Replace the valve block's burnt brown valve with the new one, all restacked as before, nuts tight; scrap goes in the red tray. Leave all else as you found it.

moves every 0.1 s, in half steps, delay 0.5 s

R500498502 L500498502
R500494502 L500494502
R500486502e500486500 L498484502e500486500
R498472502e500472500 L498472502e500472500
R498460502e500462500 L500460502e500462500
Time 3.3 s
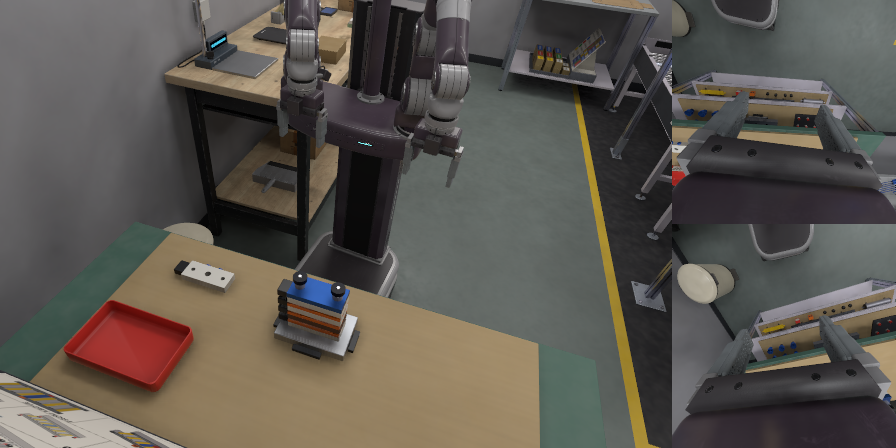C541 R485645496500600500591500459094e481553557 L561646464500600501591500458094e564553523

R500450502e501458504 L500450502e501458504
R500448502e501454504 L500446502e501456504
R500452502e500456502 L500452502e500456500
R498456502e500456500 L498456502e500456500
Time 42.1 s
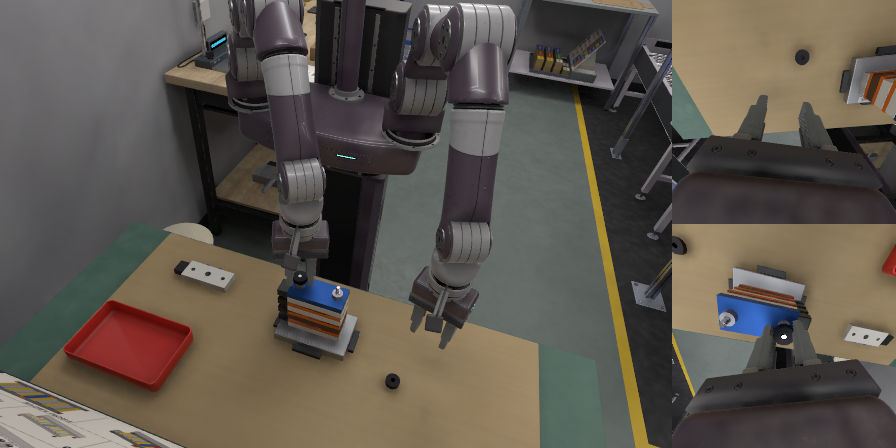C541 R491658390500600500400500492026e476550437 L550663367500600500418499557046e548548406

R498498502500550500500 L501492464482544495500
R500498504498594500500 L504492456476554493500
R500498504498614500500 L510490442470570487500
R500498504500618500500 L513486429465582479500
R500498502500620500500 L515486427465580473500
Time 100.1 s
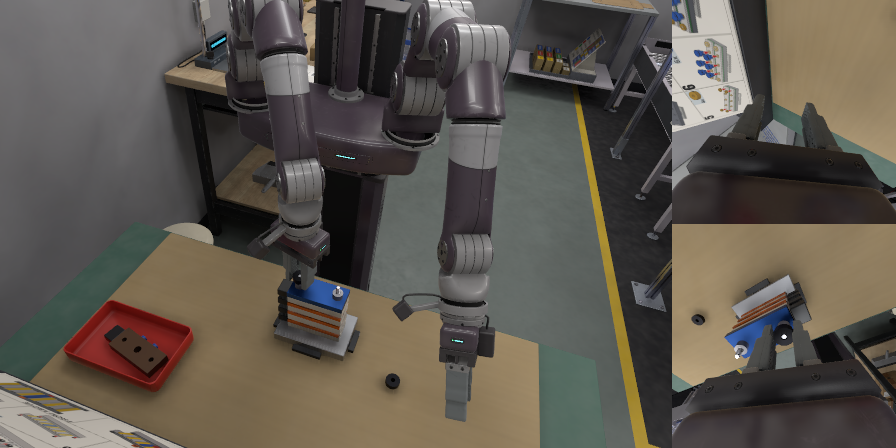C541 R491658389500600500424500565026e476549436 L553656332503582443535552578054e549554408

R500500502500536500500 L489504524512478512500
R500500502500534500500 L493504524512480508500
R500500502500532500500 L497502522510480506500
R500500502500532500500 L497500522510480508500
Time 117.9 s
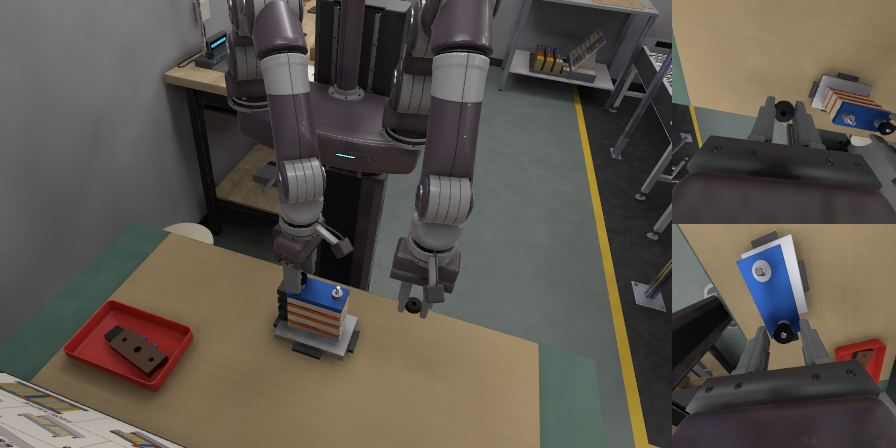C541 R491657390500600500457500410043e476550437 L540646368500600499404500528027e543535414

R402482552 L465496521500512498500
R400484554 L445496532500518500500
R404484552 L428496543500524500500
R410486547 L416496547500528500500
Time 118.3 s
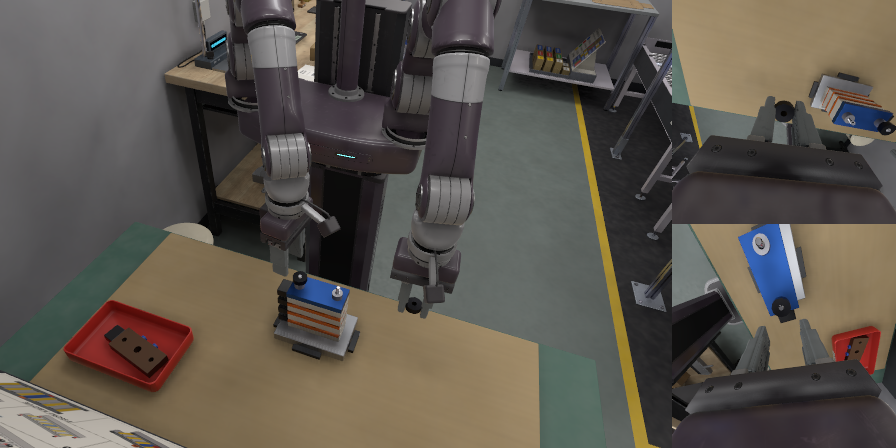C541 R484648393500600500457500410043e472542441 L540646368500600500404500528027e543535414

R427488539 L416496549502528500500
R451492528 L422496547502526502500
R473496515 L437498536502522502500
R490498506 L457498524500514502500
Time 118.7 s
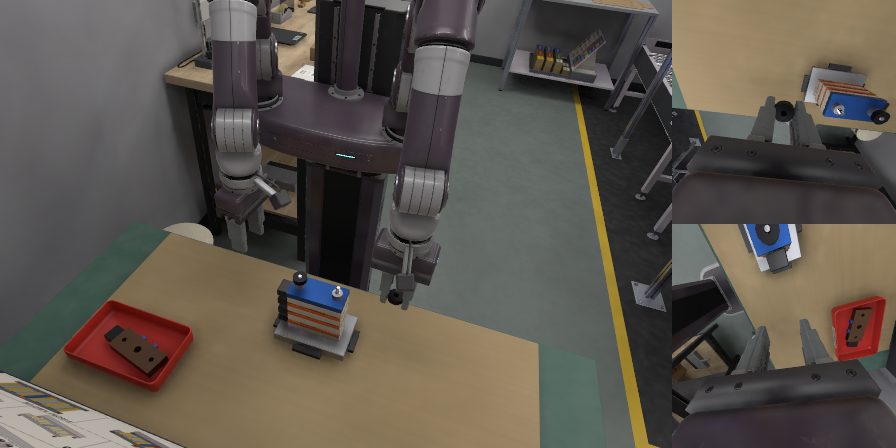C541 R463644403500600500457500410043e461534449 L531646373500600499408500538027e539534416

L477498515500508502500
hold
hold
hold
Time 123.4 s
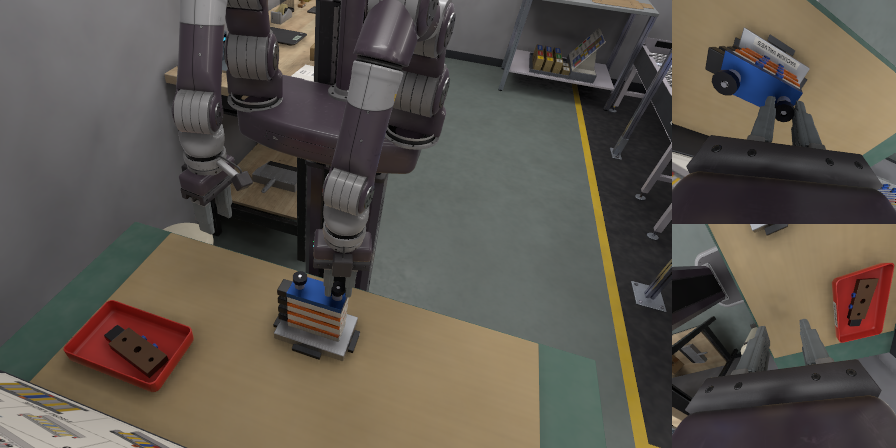C541 R449642410500600500457500410043e453530454 L509657385500600500599500489026e524539417

L500498500498618498500
L500498500498620500500
L498498500498620500500
L498498500498620500500
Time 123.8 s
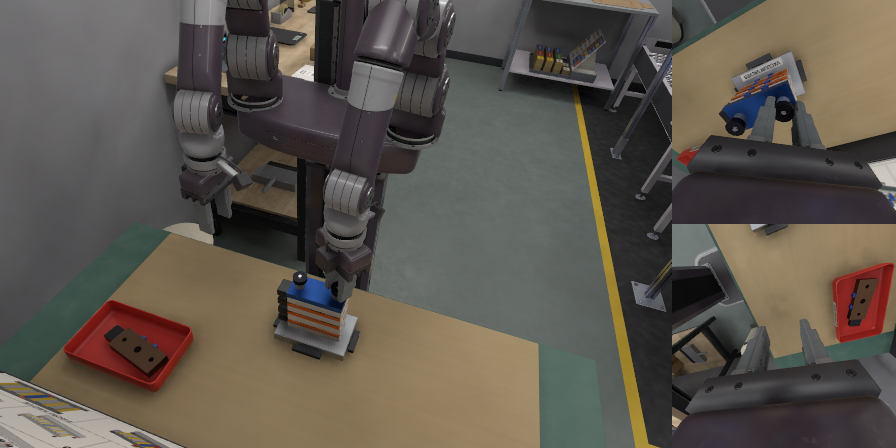C541 R449642410500600500457500410043e453530454 L509657384500600501553501415026e524539417

L498498500498620500500
L498498500498620500500
L498498500498620500500
L498498502498612500500
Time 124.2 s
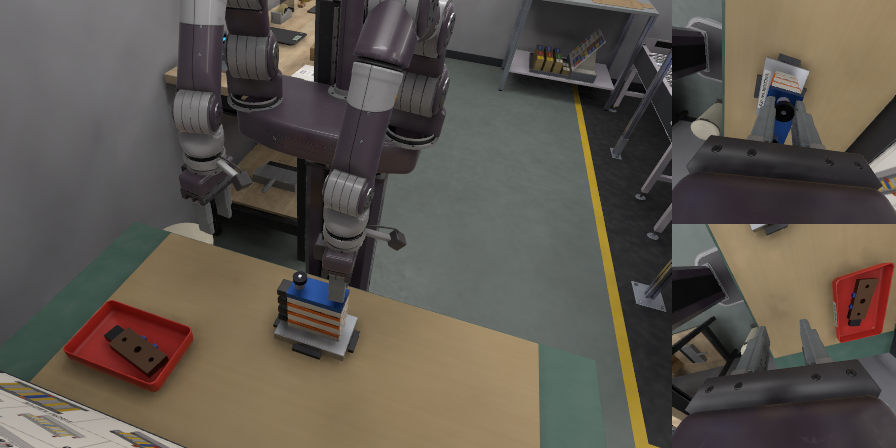C541 R449642410500600500457500410043e453530454 L509657384500600501478501402026e524539417

L500498502498568500500
L500498502500524500500
hold
hold
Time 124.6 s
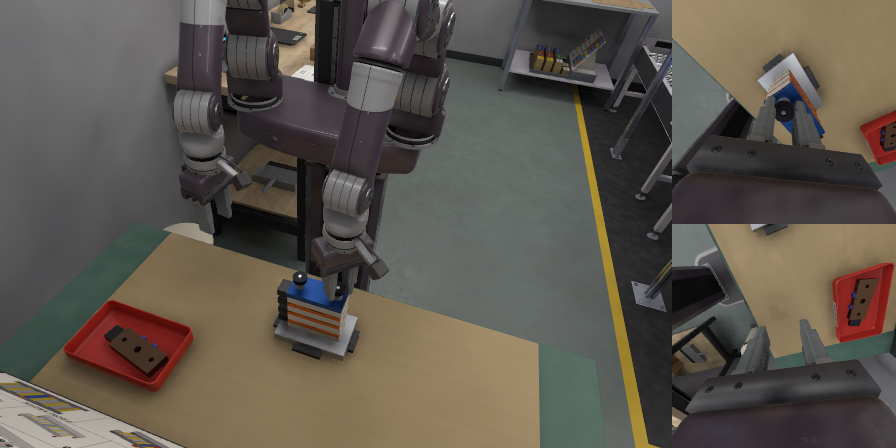C541 R449642410500600500457500410043e453530454 L509657384500600501406500467026e524540417

L500500502500500500512
hold
L500498502
hold
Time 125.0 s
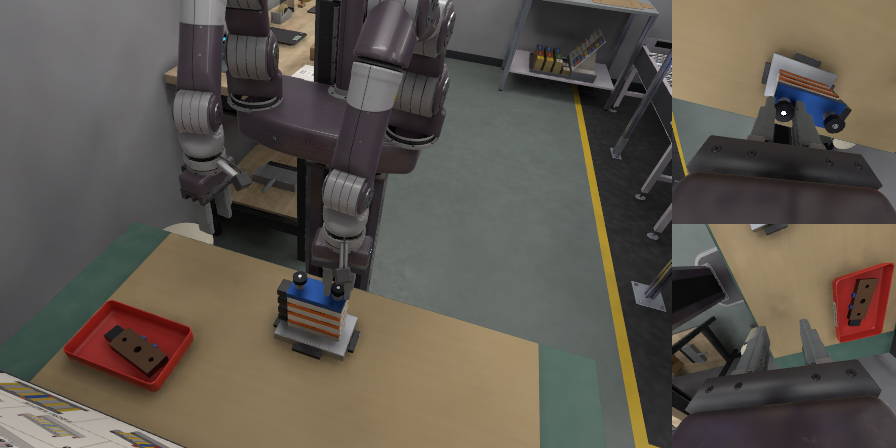C541 R449642410500600500457500410043e453530454 L509657384500600500402500520026e524539417

L500498502500492500500
L500498502500450500500
L500498502500406500500
L500498502500384500500
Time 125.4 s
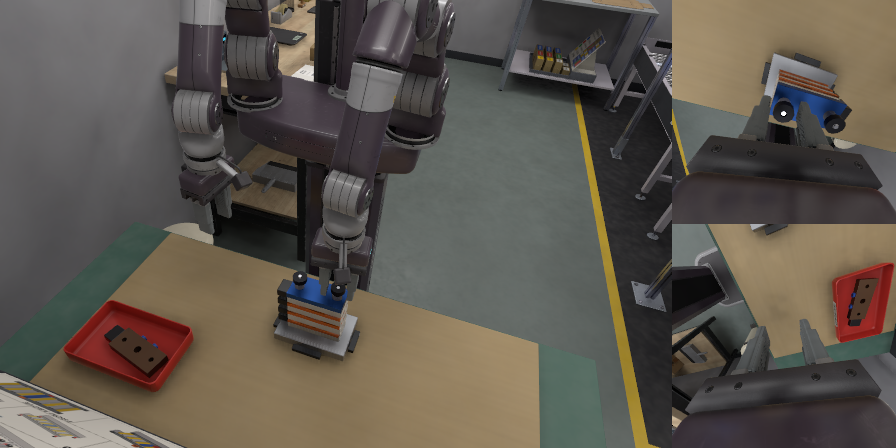C541 R449642410500600500457500410043e453530454 L509657384500600500402500520038e524540417

L500500502500380500500
L502500502500380500500
L502498502500380500500
L500498502500380500500
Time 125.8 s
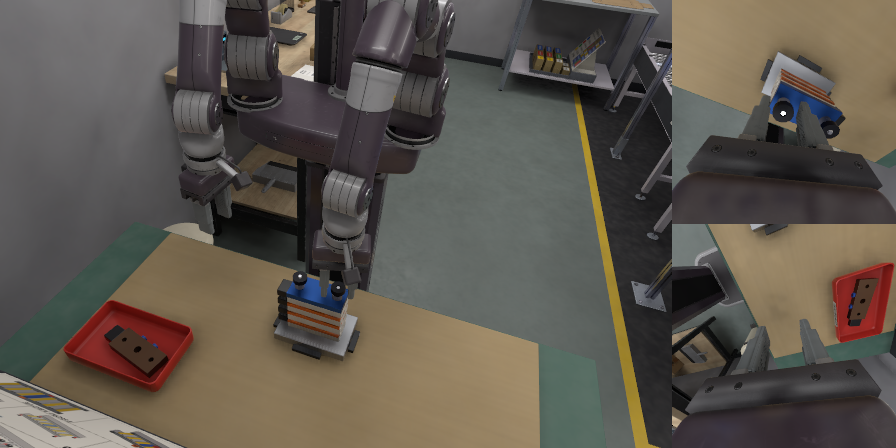C541 R449642410500600500457500410043e453530454 L509657384500600500400500495038e524540417

L500498504500382500500
L500498504500382500500
L500498502500380502500
L500498502500380502500
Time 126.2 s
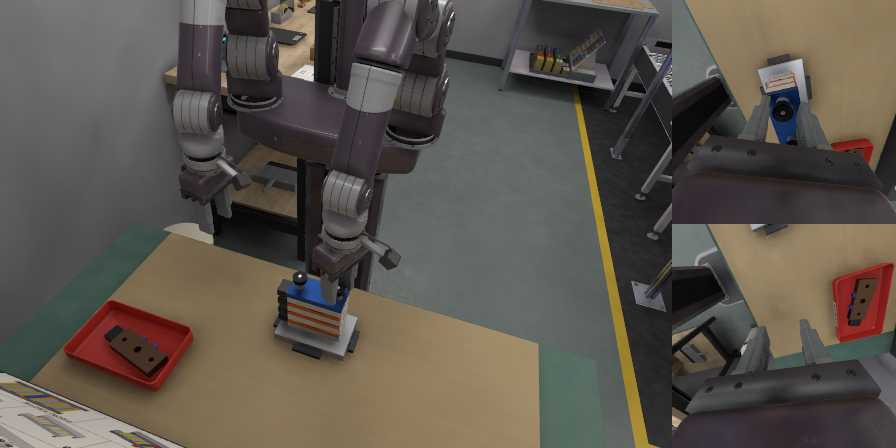C541 R449642410500600500457500410043e453530454 L509657384500600500442500419038e524540417

L500498502500380500500
L500498502500380500500
L500498502500380500500
L500498502500382502500
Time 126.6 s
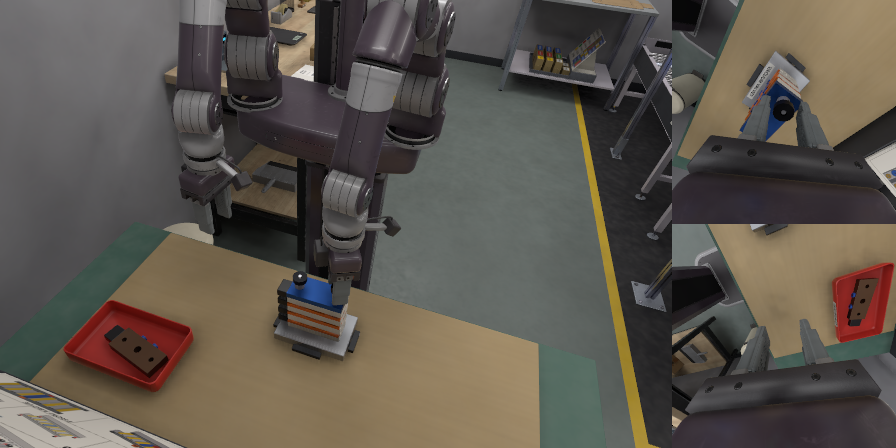C541 R449642410500600500457500410043e453530454 L509657384500600500527500404038e524540417

L500498502500380502500
R500498502 L502498502500380500500
L500498502500380500500
L500500502500380502500
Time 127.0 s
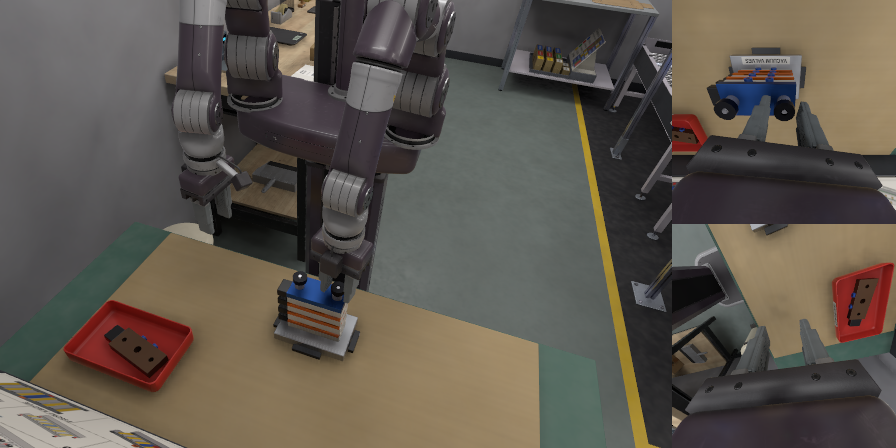C541 R449642410500600500457500410043e453530454 L509657384500600500592500461038e524540417

L500498502500380502500
L500498504500380500500
L500498504500382500500
L500498502498382500500
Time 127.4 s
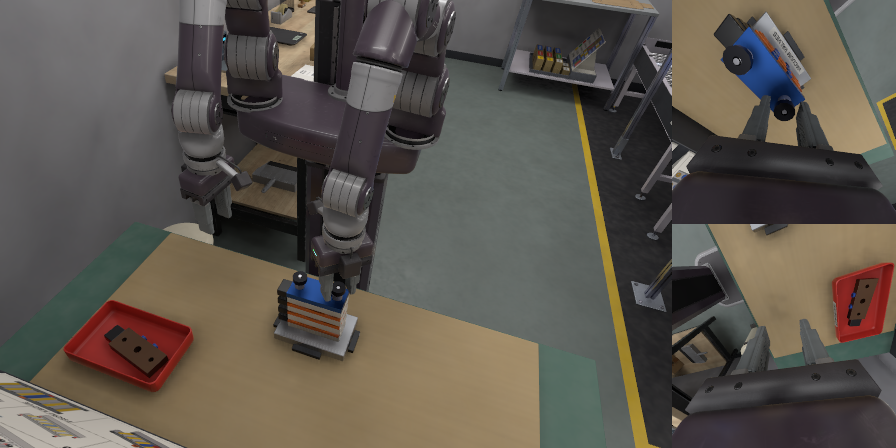C541 R449642410500600500457500410043e453530454 L509657384500600500588500548038e524540417

L500498502498380500500
L500500502500380502500
L502500502500388502462
L502498502500432500500
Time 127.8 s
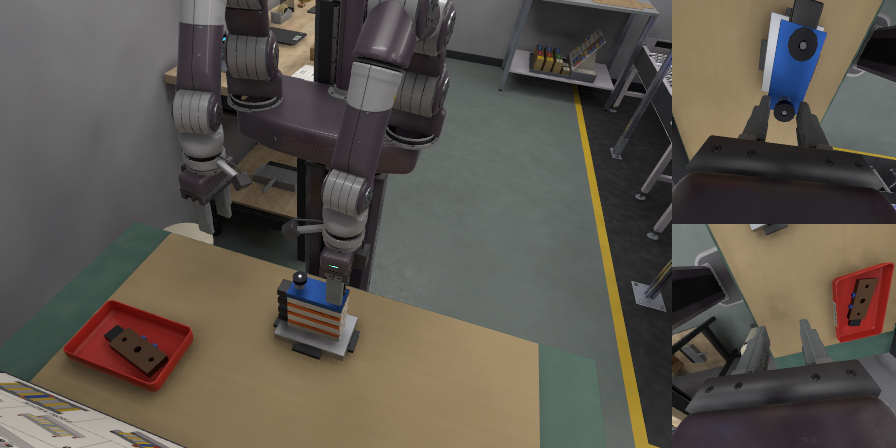C541 R449642410500600500457500410043e453530455 L509657384500600500517500599038e524540417

L500498504500476500500
hold
L500498502500508500500
L500498502500550500500
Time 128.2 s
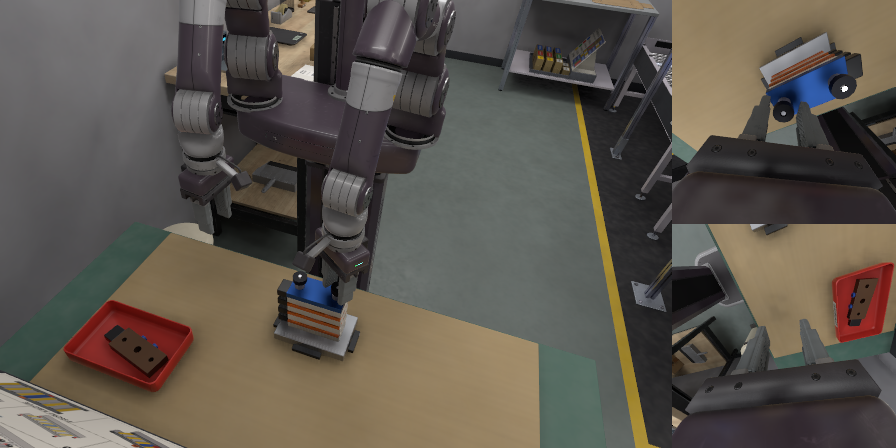C541 R449642410500600500457500410043e453530455 L509657384500600500434500575038e524540417

L500498502500596500500
L500498502500616498500
L500498502500618498500
L500498502498620498500
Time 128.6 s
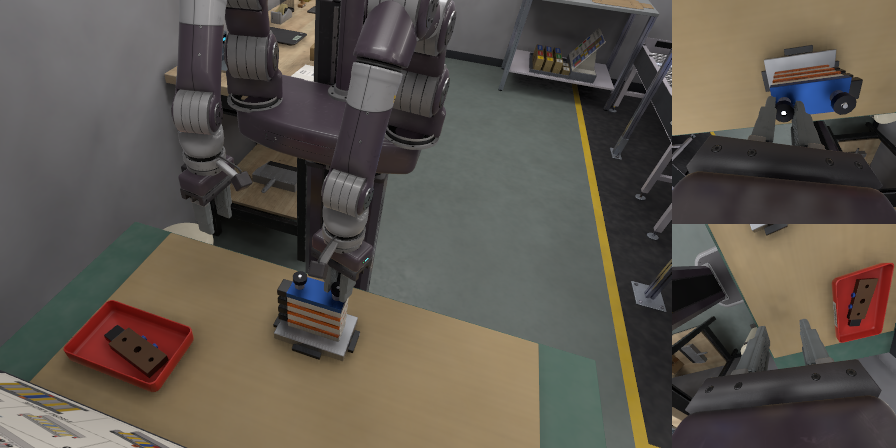C541 R449642410500600500457500410043e453530455 L509657384500600500420500560025e524540417

L500498502498620500500
L500498502498620500500
L500498502498620498500
L500498502498620498500
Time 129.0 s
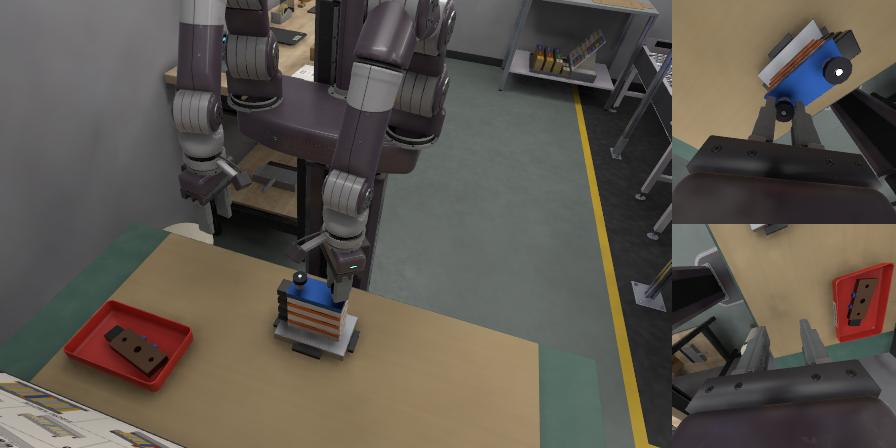C541 R449642410500600500457500410043e453530455 L509657384500600500477500597025e524540417

L500498502498620500500
L500498502500618500500
L500498502500618500500
L500498500498620500500
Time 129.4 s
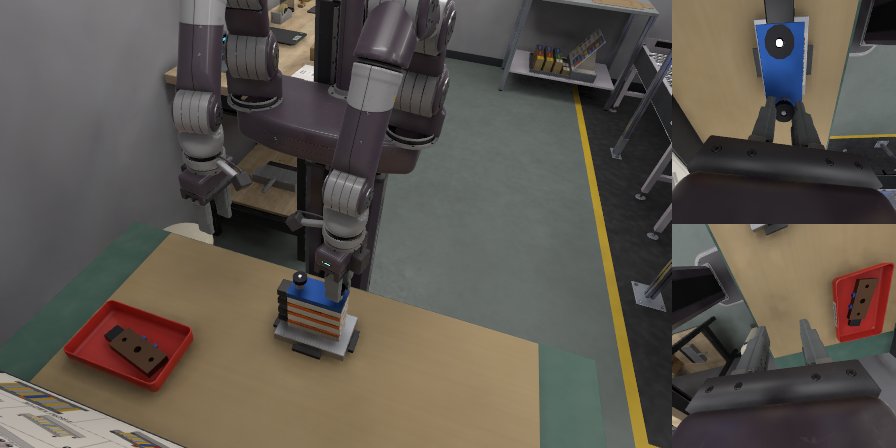C541 R449642410500600500457500410043e453530455 L509657384500600500562500578025e524540417

L500498500498622498500
L500498502498620498500
L498498502498618498500
L498498502498618498500
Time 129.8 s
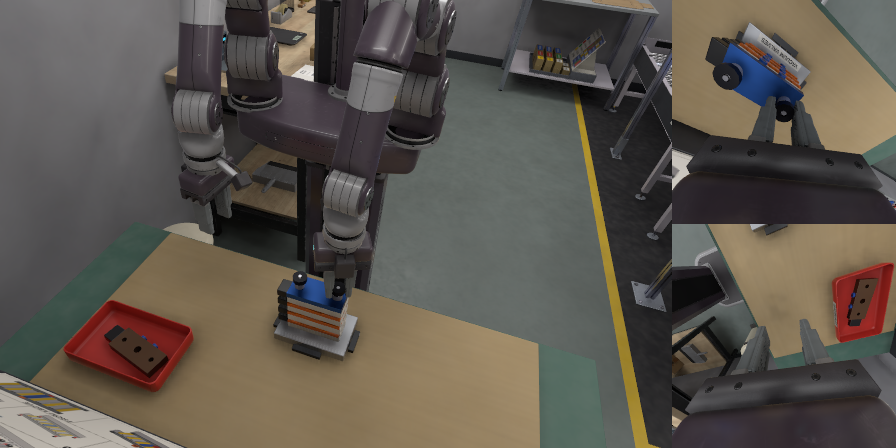C541 R449642410500600500457500410043e453530455 L509657384500600500600500501025e524540417

L498498502498620498500
L498498502498620498500
L498498502498622498500
L498498502498620500500
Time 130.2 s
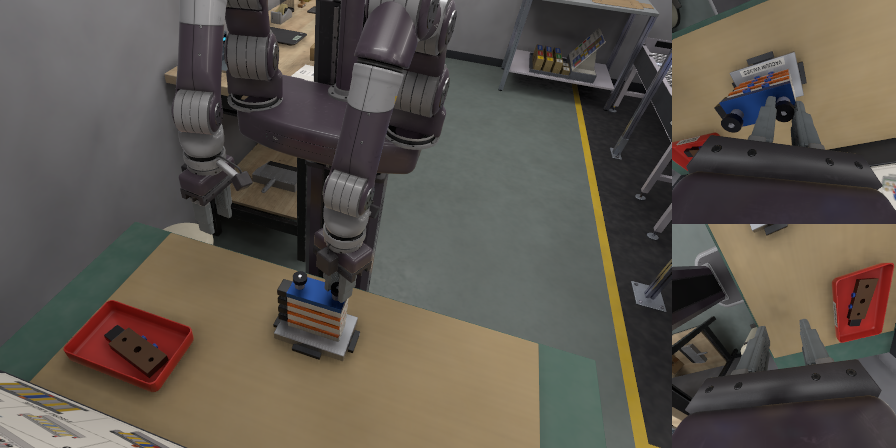C541 R449642410500600500457500410043e453530454 L509657384500600501562501422025e524540417

L498498502498620500500
L498498502498620500500
L498498502498620500500
L498498502498620500500
